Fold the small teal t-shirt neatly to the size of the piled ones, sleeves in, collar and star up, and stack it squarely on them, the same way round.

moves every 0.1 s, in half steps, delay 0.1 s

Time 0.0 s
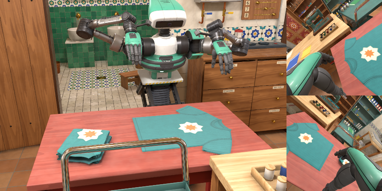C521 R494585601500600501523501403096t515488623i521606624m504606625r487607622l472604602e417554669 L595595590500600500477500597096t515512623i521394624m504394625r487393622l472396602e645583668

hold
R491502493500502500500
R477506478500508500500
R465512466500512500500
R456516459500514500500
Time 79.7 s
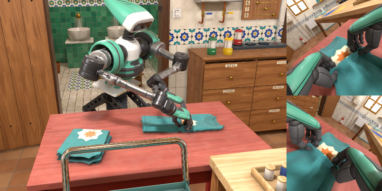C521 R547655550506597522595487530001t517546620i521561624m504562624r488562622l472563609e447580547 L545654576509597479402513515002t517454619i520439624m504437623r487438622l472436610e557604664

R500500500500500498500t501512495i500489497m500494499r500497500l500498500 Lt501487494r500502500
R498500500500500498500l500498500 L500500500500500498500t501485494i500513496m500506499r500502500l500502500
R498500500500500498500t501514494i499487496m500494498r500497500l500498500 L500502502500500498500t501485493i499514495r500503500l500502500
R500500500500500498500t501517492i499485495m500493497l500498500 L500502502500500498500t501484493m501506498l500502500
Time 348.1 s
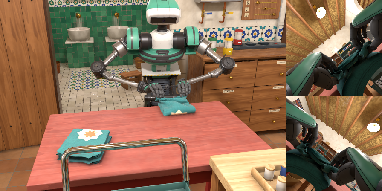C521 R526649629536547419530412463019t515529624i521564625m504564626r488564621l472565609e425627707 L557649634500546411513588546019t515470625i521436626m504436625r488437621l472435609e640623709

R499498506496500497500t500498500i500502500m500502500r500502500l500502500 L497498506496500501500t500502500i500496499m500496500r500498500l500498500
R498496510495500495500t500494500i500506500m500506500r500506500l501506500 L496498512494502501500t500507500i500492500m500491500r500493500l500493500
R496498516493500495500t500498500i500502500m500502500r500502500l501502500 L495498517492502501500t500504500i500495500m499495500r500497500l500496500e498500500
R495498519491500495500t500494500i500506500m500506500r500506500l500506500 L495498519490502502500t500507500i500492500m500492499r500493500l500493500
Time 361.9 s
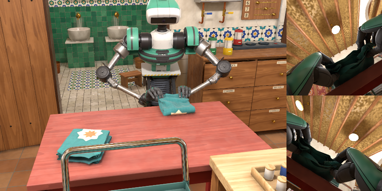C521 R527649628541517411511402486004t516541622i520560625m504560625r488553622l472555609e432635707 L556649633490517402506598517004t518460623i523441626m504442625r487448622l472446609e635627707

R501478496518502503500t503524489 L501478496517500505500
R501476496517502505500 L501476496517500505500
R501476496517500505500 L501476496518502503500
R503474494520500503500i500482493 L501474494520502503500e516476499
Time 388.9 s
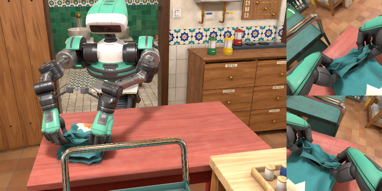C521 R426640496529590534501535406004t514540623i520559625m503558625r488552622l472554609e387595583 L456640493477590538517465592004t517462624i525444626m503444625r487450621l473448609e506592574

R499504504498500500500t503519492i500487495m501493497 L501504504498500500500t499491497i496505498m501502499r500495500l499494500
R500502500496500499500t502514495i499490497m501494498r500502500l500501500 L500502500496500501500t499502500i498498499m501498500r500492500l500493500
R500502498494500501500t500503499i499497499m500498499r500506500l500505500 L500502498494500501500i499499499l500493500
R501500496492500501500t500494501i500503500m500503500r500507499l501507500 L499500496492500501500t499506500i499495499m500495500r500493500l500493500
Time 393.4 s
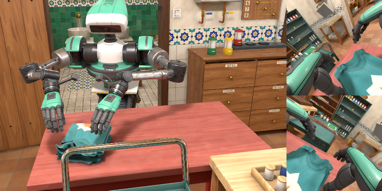C521 R422626501518597483517479404086t515496625i521597626m504597626r487598622l473596607e357599597 L461626497479597486534521592084t515503625i521403625m504404626r487403622l472403606e543594582

R494498527487488506500m500502500r500502500 L508498528487512494500t500502500i500499500m500499500r500499500l500499500
R494502523489488506500t500497500i500503500m500503500r500503500l500504498 L507502523488512496500t501504500i500496500m500496500r500496500l500497499
R497502522489488506500l500502499 L505504521488512496500t501502500i500498500m500499500r500499500l500499500
R499504522491490507500t500498500i500502500m500503500r500503500l500502499 L505506519490510496500t500503500i500497500m500496500r500496500l500497499
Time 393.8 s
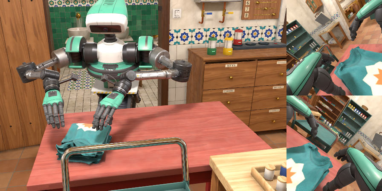C521 R420626507515595474528471409094t515492624i521602626m504601626r487601622l472600605e349601604 L463626503481595477544529585093t515507624i521399625m504400626r487399622l472400605e551596587

R501506520491490505500t500498500l500502499 L503504519490510496500t500501500i500499500m500498500r500498500l500498499
R499506518491490505500i500502499m500502499r500502500l500502499 L501504516490510496500t500502500i500498500m500497500r500497500l500498499
R500506514493492505500 L500506514490508496500
R500504510495494503500t500499500i500503499 L500506510494506497500t500501500
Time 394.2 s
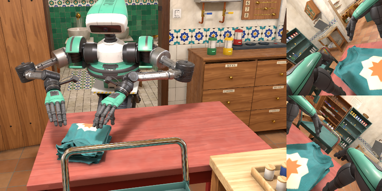C521 R420627510514594470535467412096t515491624i521600626m503603625r487604622l472602604e347601607 L464627506481594472549533580096t515509624i521397625m504397626r487397622l472398604e553596589

hold
hold
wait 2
Lt507496501i500495498m500499500
Lt535476501i501486494m500490498r500496499l499499499
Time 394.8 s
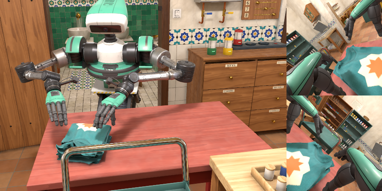C521 R420628511513594469537466414096t515490624i521602626m503603625r487604622l472602603e346602608 L464628507482594471551534579096t515510624i521398626m504397626r487396622l472398603e554597590

Lt556447487i503470484m500475494r499485495l497496497
Lt550422467i505463474m501464487r497473488l493488491
Lt513415453i505471477m501467483r496470482l490481484
Lt487438462i503483483m501477484r497479485l491482484
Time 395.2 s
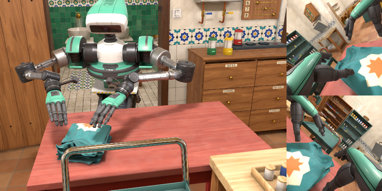C521 R420628511513594469537466414096t515490624i521602626m503603625r487604622l472602603e346602608 L464628507482594471551534579074t572460613i524372612m504371620r486380617l470395602e554597590

Lt480467479i501494493m500488489l494489489
Lt489487491i500497496r499493493l497495494
Lt493495498i500498497m500497497r499495495l498497496
Rt507504501i500505498m501501500 Lt495498501
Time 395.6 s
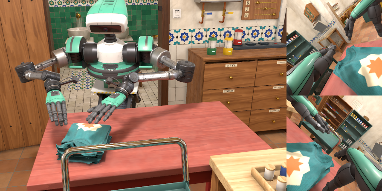C521 R420628511513594469537466414096t515490624i521602626m503603625r487604622l472602603e346602608 L464628507482594471551534579030t560398575i526360601m504348603r483359601l461378587e554597590

Rt537526500i501514494m501508499r500504499l500501500 Lt496499501
Rt557556486i504530484m500523495r499515495l497504497 Ll500499498
Rt550580466i505538474m500537487r497526488l494510493 Ll500499498
Rt510585453i505529477m500535483r496529483l490516487
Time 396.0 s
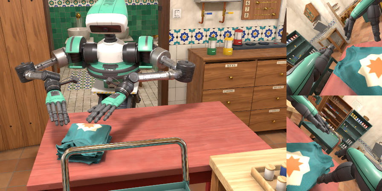C521 R420628511513594469537466414084t552515624i522614621m504613624r487610620l472602603e346602608 L464628507482594471551534579028t555396575i526360601m504347602r482355598l460377586e554597590

Rt486560464i503516484m500522486r497519487l491516486 Ll500498498
Rt479530482i501505494m500512490r498514488l494512488
Rt488510495i500503496m500506494r499509492l497506493
Rt492504499i500501499m500504496l498504496 Ll500499498
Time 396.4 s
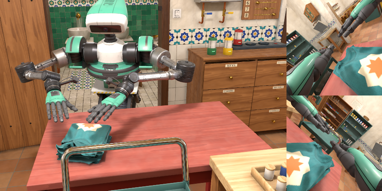C521 R420628511513594469537466414031t561601576i527642600m504651605r483641601l462618591e346602608 L464628507482594471551534579028t555396575i526359601m504347602r482355598l460377585e554597590

R502504500i500503497l498504495 L498504502
R504512499498500500500t497502499r500500499l499504495 L496512499
R506522499i500501498r500501499 L494520499498500502500l500499499
R507526497498500500500r500500499 L492526497
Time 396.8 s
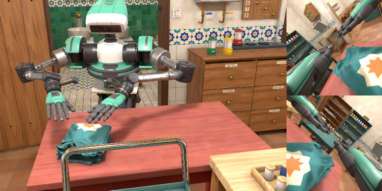C521 R420629511513594468537466414030t556604575i526643598m504654602r482645598l460620589e346602608 L463629507482594471551534579028t555396575i526359601m504347602r482355598l461378587e554597589

R507528497496500497500r500499500 L492530497498500502500l499498498e496510499
R507528495t501500500i500501499r500499501 L492530497498500502500l499499498e496510499
R507530495496500499500i500501499 L492532497496500501500e496514499
R507534495i500501498 L492534497
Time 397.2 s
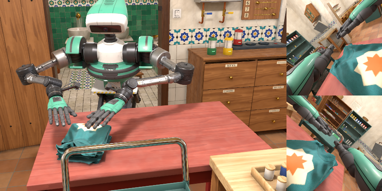C521 R422634510515593467537463414028t556604574i526641600m504654602r482645597l461620588e347605608 L462635506480593470551536578028t555396575i526359601m504347602r482355598l460377585e553600589

R503536492496500497500i500501498 L495536495498500502500l500499498
R503534492t499500500i500502497e506510501 L495534493497500504500
R503534492 L497536493498500502500
R502532490498500500500 L497532491l500498498
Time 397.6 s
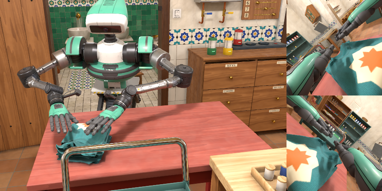C521 R423642508516592465536461415028t556604574i526640601m504654602r482645598l461620588e349609608 L460643505479592468550539577028t555396575i526359601m504347602r482355598l460379588e551604589

R500534490 L499534492
R498530490 L500532490l499498497
R498528490 L502530488
R500526490 L500526490
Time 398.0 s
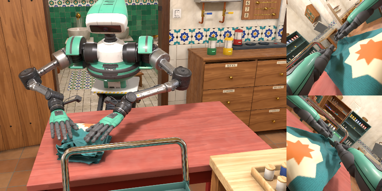C521 R423649506516592464536461415028t555604574i526641601m504654602r482645598l461621588e351611607 L460650503479592468550539577028t555396575i526359601m504347602r482355598l460378586e549607589

R500522490 L500522490
R498520490 L500520490l500498498
R499514494 L499514492
Ll500498497
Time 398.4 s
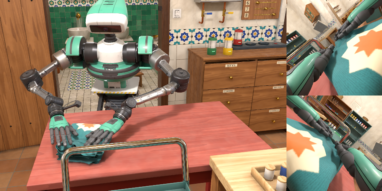C521 R423654504516592464536461415028t555604574i526641601m504654602r482645598l461621588e352613607 L460655500479592468550539577028t555396575i526359601m504347602r482355598l460378587e548609589

R500500500 L500500500
Ll500499498
Ll500498498
hold
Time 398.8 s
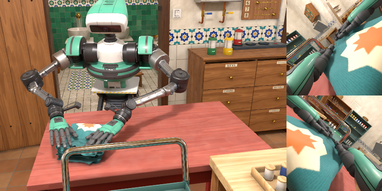C521 R423654503516592464536461415028t555604574i526641601m504654602r482645598l461621588e352613607 L460655500479592467550539577028t555396575i526359601m504347602r482355598l461378587e547609589

hold
Ll499499498
hold
hold
R500502500 L500502500l500499499
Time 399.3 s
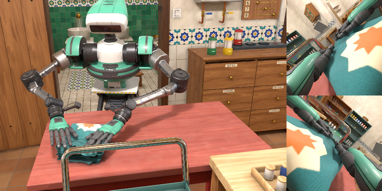C521 R423654503516592464536461415028t555604574i526641601m504654602r482645598l461621588e352613607 L460655500479592467550539577028t555396575i526359601m504347602r482355598l460378586e547609589

R500506500 L500504500
R500510500 L500506500l500498498
R500510500 L500506500l500498498
R500510500 L500508500
